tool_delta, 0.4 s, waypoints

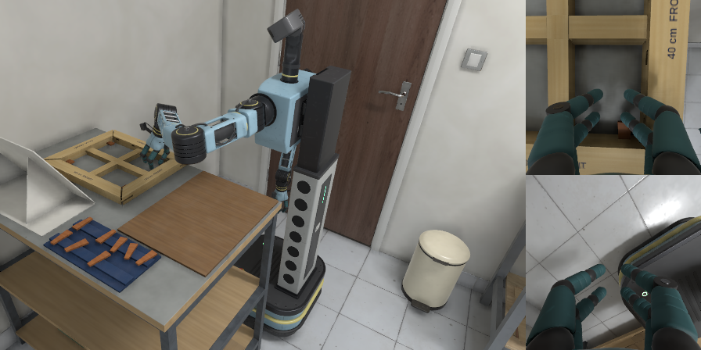R 189 1261 1664, 0 100 0, 44 0 -90, 20, tips 19 -18 131, 19 18 131, -19 18 131, -19 -18 131. L -361 760 1260, -29 95 12, 49 4 87, 27, tips 19 21 131, 19 -22 131, -19 -27 131, -19 18 131. Base. Camera 1634, 4 53 85, 100 -8 0

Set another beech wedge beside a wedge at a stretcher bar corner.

R500500500500500500501t500500500i500500500m500500500r500500500 L517513469500500500499i500501500m500500500r500500500 B500500500
